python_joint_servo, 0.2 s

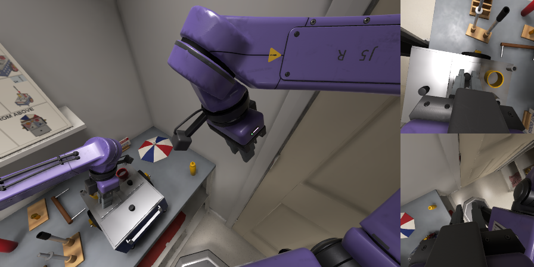R joints 163 30 66 114 86 143 -104, 299 -149 423, 2 -41 -91, -91 -38 15, 23. L joints 101 60 79 121 -26 -141 -114, 375 269 165, -26 31 -91, 77 64 0, 16. Torso joints 753. Base. Head -12 43. Camera 131 -17 655, 72 -15 -68, -21 -98 0
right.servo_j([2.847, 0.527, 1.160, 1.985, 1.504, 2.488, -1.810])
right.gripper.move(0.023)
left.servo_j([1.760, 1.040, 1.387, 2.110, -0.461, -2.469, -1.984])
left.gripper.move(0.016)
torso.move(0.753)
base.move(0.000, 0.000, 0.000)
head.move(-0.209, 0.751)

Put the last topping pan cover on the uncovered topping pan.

right.servo_j([2.847, 0.527, 1.160, 1.985, 1.504, 2.488, -1.811])
left.servo_j([1.757, 1.041, 1.388, 2.111, -0.465, -2.467, -1.985])
left.gripper.move(0.031)
